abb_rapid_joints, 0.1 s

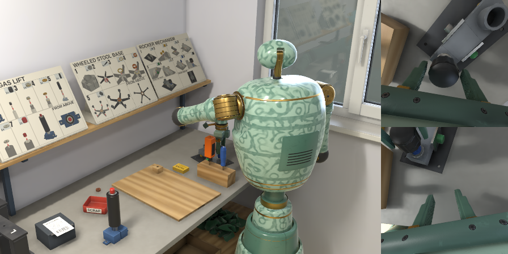R joints 1 8 -28 124 46 -104 20, 364 -63 94, 35 36 -86, 71 -71 0, 40. L joints 71 24 -92 96 95 -97 -31, 428 75 96, 0 -1 -100, 71 -70 1, 66. Torso joints 368. Base. Camera -1556 1062 1164, 85 -35 -39, -38 -93 0
T_ROB_R: MoveAbsJ [0.7,8.4,-27.5,123.8,45.7,-104.0,19.9], vmax, fine, tool0;
T_ROB_R: g_MoveTo 40.4;
T_ROB_L: MoveAbsJ [70.6,23.7,-91.6,95.5,95.2,-96.6,-31.4], vmax, fine, tool0;
T_ROB_L: g_MoveTo 66.0;
Set_torso [367.6];
Set_base [0.0,0.0,0.0];

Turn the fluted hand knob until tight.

T_ROB_L: MoveAbsJ [71.3,23.6,-92.5,95.2,95.8,-95.9,-5.6], vmax, fine, tool0;
Set_base [0.1,-0.1,0.0];
